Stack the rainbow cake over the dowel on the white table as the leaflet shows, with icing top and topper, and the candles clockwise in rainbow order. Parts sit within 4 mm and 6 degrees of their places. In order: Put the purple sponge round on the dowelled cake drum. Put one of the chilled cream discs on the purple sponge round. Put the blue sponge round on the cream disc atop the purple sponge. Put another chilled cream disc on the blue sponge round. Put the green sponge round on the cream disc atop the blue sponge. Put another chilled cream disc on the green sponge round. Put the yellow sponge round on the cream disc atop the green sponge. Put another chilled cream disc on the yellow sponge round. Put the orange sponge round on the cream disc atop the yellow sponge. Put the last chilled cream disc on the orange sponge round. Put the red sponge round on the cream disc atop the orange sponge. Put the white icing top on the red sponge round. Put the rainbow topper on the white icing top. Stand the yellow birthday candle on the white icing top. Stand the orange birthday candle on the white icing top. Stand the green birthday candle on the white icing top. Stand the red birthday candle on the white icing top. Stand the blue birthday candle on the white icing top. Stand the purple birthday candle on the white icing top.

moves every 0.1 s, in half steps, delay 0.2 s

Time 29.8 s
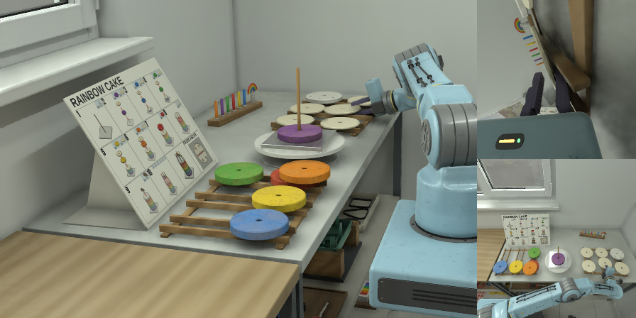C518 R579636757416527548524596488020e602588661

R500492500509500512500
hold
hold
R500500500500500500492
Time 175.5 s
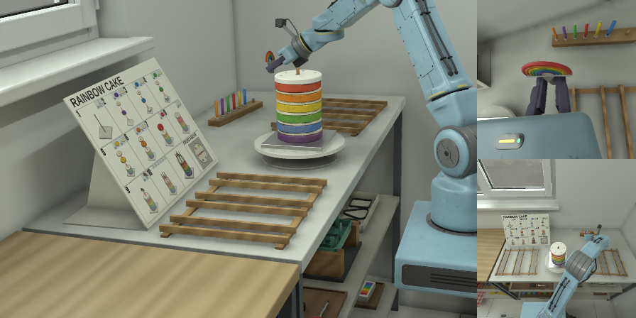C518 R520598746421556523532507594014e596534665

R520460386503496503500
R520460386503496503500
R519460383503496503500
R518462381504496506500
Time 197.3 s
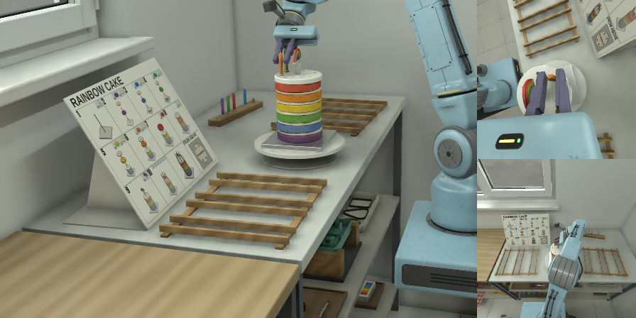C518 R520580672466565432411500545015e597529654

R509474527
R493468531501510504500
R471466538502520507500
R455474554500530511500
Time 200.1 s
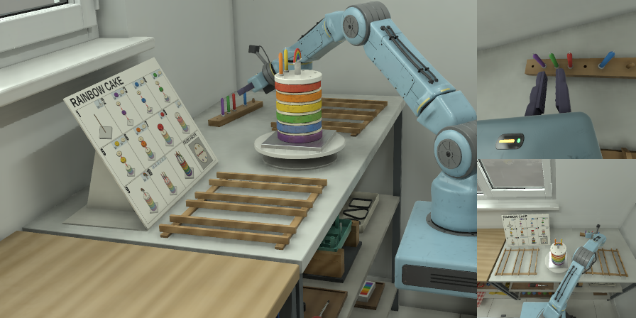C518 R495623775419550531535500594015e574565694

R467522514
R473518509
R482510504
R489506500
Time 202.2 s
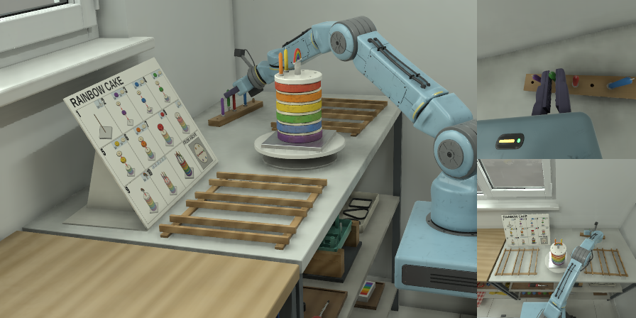C518 R488619775418550528532500595008e569571694

R543434435497476497500
R549426418497472497500
R548430409497468497500
R548432403497468497500
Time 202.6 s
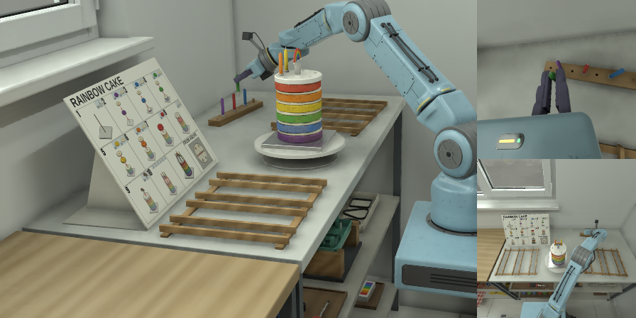C518 R497606763416552514517501599008e578556687

R550434399497466497500
R549438394499466497500
R553444396501466498500
R552444391503464499500
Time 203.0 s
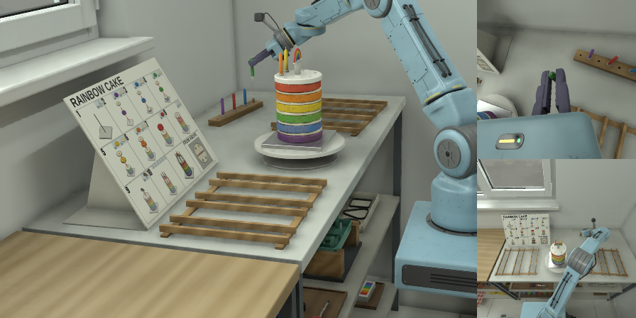C518 R509591738416554490490502599008e589542676

R553450396501466498500
R555452390500466500500
R555456390502466501500
R554462386501466503500
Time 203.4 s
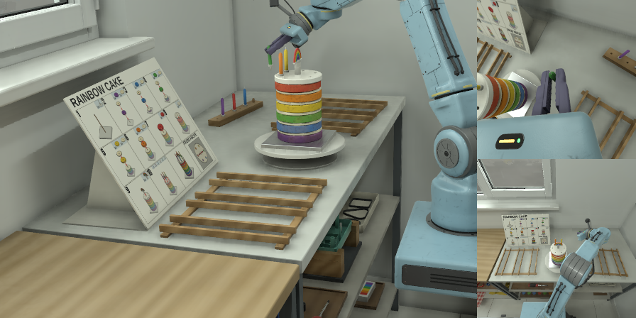C518 R519581718420554473469501595008e599532663

R551470389499468502500
R547480400499470502500
R539488416497474503500
R527498437495478502500
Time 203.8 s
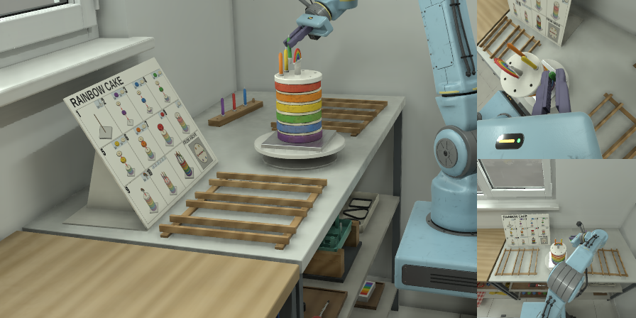C518 R530574694428553456448499585008e607526649

R517504453497480503500
R507506475
R503502492498496499500
hold
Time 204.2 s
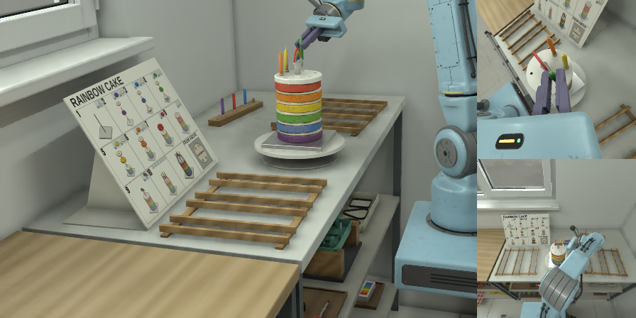C518 R534574684433551446437499578008e609525644

hold
R501506503
R502510505
R502514505
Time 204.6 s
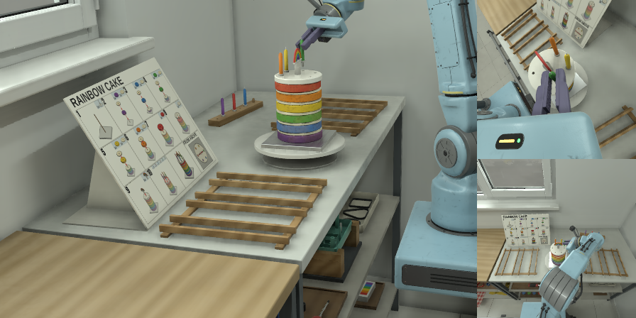C518 R534575684433551445437500577008e609525645

R501514503
R500514500
R498514499
R499512502
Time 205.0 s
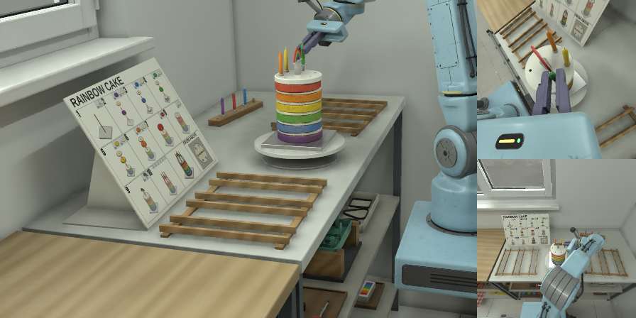C518 R535578684433550445437500577008e609525646

R500506500500500500507
hold
hold
R500500500
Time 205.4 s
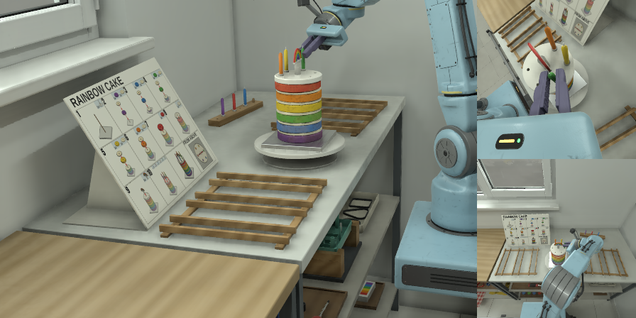C518 R534579684433550445437500578015e608526647

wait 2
R504496506
R510490514
R518484519
R523484525
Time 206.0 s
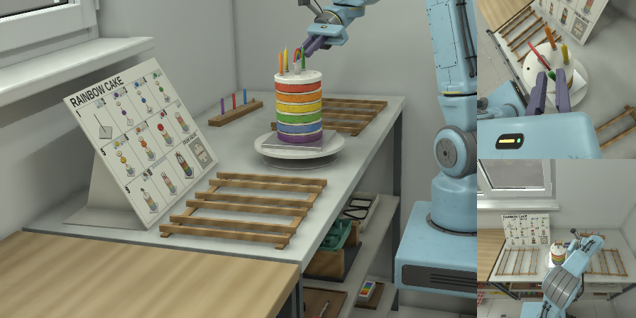C518 R535578686433550445437500577015e609526647

R517490542501510504500
R503502561502520507500
R488516579503528510500
R474528595502534511500
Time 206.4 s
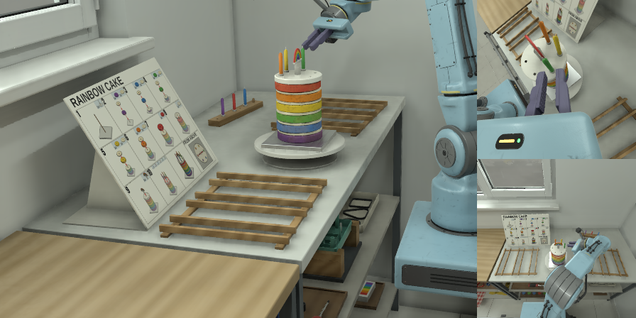C518 R539576695428549451443498582015e609526650

R461540601500540511500
R451550606498544510500
R447556606497546509500e476528561
R447558606495546509500e473530558
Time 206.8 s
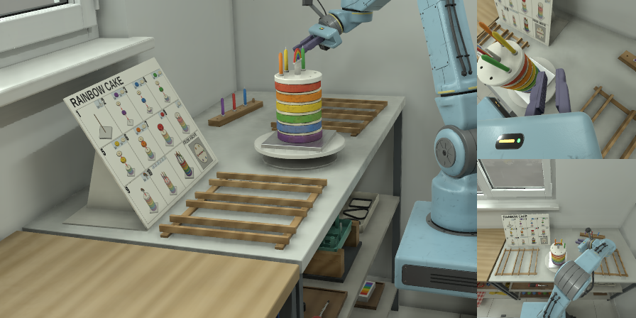C518 R530586720412542477472495596015e604531661

R448560607495548507500
R447564606496548505500
R449564605498550506500
R450566603499550504500
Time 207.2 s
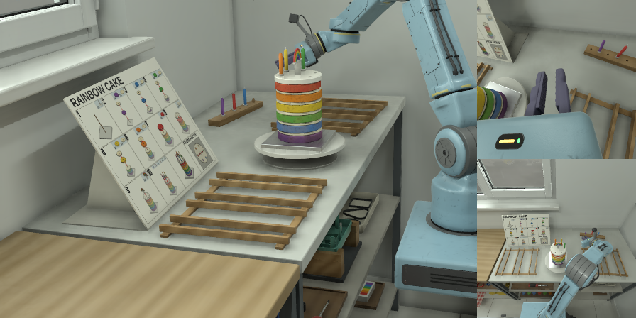C518 R519599743408538508507497600015e597538673

R450568603497548501500
R453568600497546501500
R456564591500544500500
R464554576500538500500
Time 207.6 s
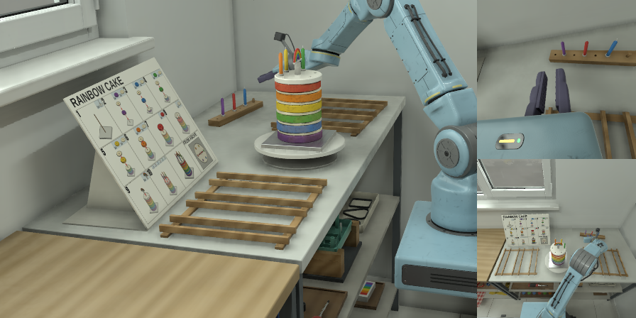C518 R509612763414537535537499593015e585549684

R471542557498532499500
R478532543498526499500
R486514521
R495504507
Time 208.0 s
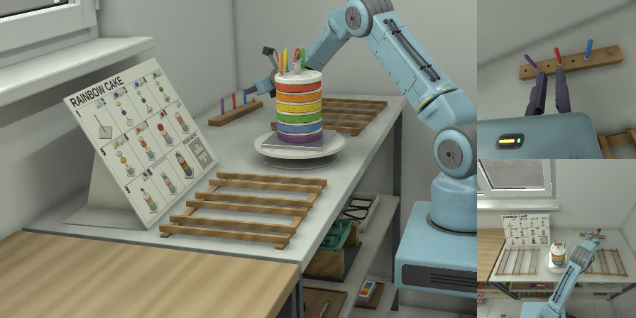C518 R503622777425538555559500581015e575559688

hold
R498500499
R497502501
R486506510500502500500
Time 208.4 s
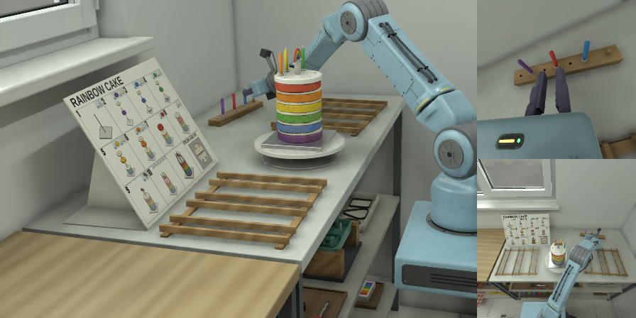C518 R503622777426538555559500581015e574560688

R472512518
R466518524
R467518526
R470516523
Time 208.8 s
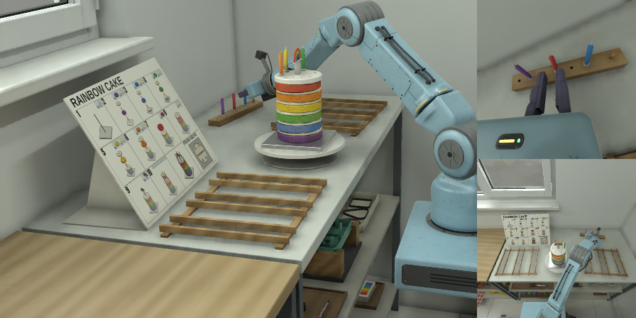C518 R497625781426538556560499580015e571565690

R477512517
R484506509
R488504504
R493502502
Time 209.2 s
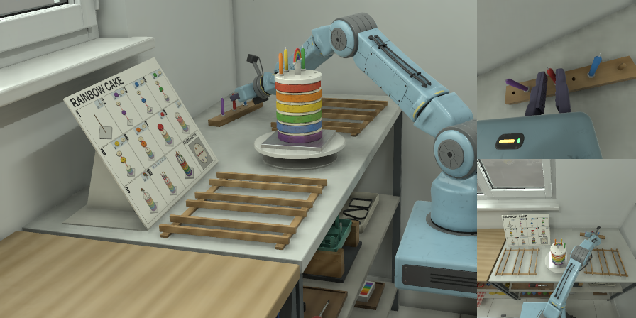C518 R492627784426538556560499580015e568571694

hold
hold
R500500500500500500493
R500500500
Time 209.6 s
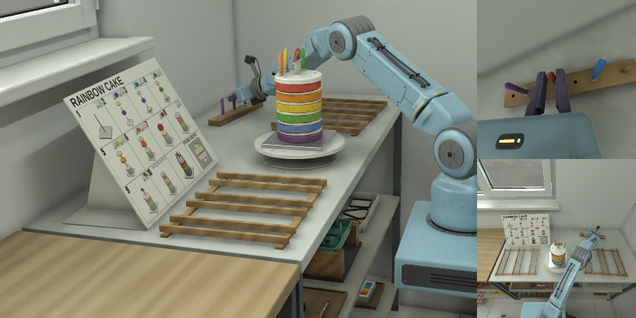C518 R491628785426538556560499580015e567572694

hold
R500500500500500500497
hold
hold
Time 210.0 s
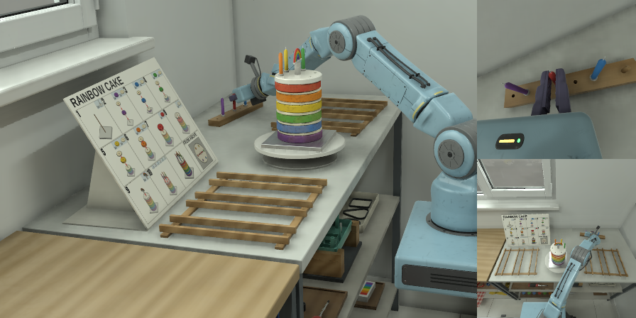C518 R491628785426538556560499580008e567572694

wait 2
R503492499
R504484499
R502474501
R501470498
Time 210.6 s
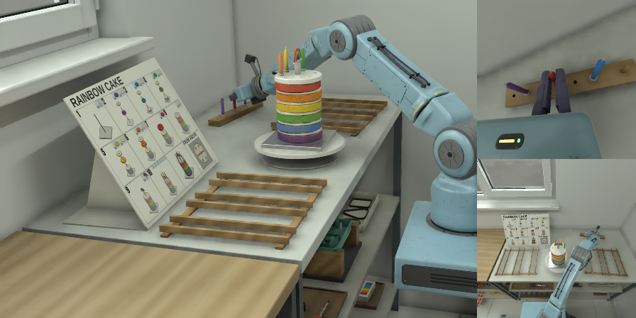C518 R492626784426538556560500580008e568571694

R498462482497508497500
R496456464494518494500
R494450440489526490500
R494444423487532489500
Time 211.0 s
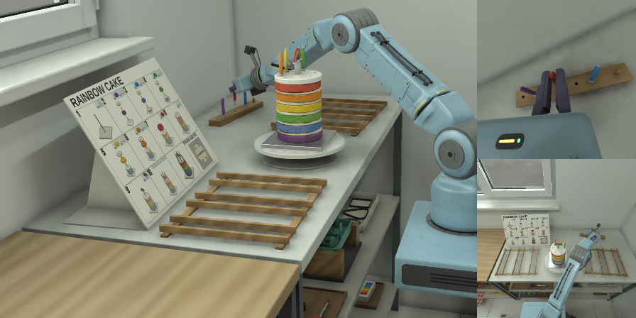C518 R491618781430541559565500576008e568564688

R488440410488530491500
R481440400491526490500
R481440395493520491500
R476440389496518492500
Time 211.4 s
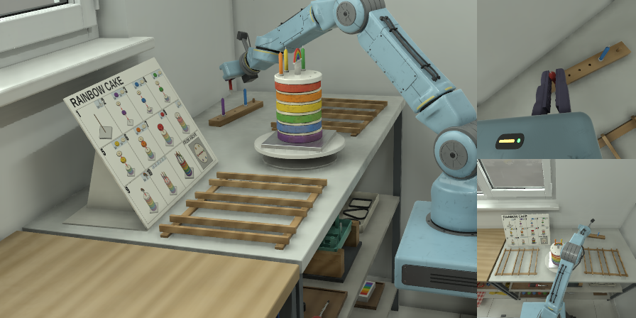C518 R488604760449551569581500559008e570551674

R483444389498516493500
R488448387500516494500
R500450389502516494500
R506452385504514495500
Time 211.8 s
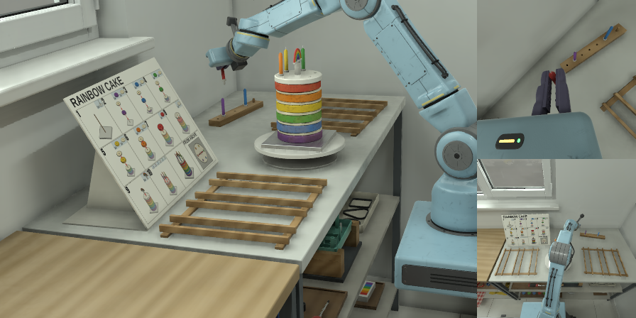C518 R485593738459554574587498550008e571541657

R518456387503514497500
R526458386504516499500
R537460388504516501500
R540462389503516503500
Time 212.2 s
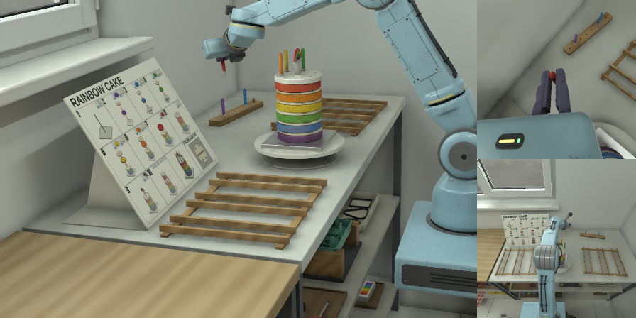C518 R490581710469552580592495539008e577534641

R548462390503518503500
R553464394502518505500
R563466397504520508500
R572472403504520508500
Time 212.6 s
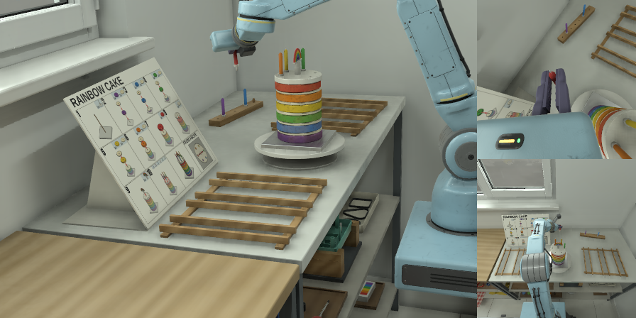C518 R499574689477549584596497528008e588528629

R577484417505522504500
R582492432508526503500
R579506452510526502500
R570514470511522500500
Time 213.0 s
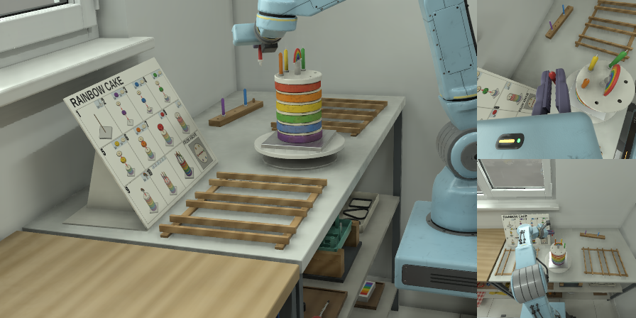C518 R518570669491544589600501509008e600525624

R557516484509520499500
R541516493509518499500
R520512499
hold
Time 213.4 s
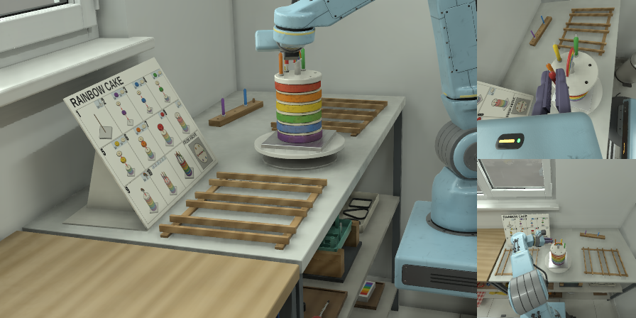C518 R529573666504537593600501496008e603524623

R502502501501502498500
hold
hold
R502506501498500499500
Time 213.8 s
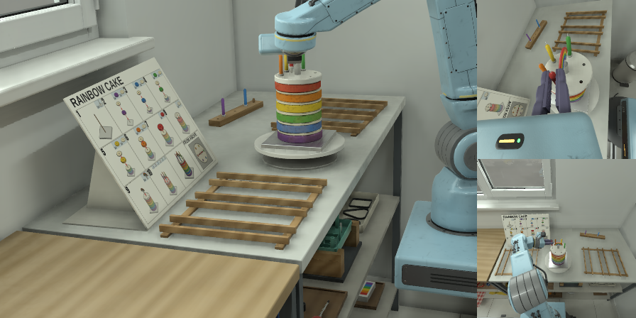C518 R529574666505537593600500495008e603524623

R506514502
R506516502
R502514501
R500514500
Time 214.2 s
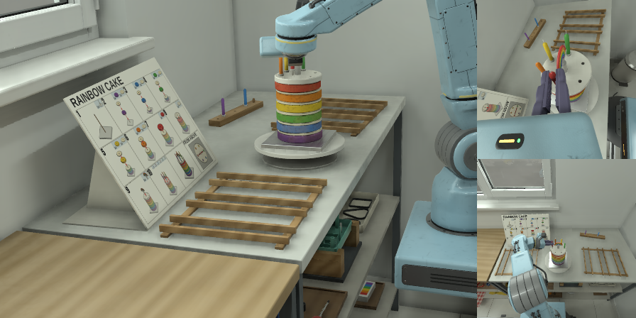C518 R530576666505538593600500495008e603524623

R500514500
R500510500
R500506500499500502507
R500504500
